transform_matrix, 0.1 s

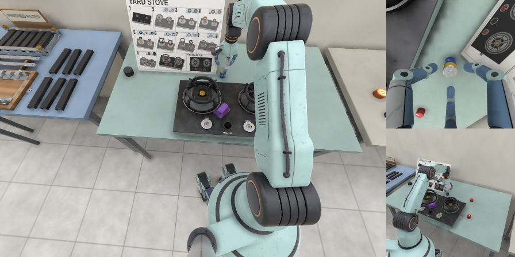R 599 -166 81, 0 0 -100, 95 -32 0, 59, tips 0 -38 146, 33 19 146, -32 19 146. Base. Head -17 66. Camera 32 192 664, 39 -12 -91, -30 -96 0
matrix: 0.324 0.946 -0.001 0.599 0.946 -0.324 -0.004 -0.166 -0.004 0.001 -1.000 0.081; gripper: 0.059; thumb: 0.000 -0.038 0.146; index: 0.033 0.019 0.146; middle: -0.032 0.019 0.146
base: 0.000 0.000 0.000
head: -0.299 1.148

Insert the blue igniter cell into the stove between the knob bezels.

matrix: 0.324 0.946 -0.001 0.597 0.946 -0.324 -0.004 -0.167 -0.004 0.000 -1.000 0.069; thumb: 0.000 -0.037 0.146
head: -0.301 1.146
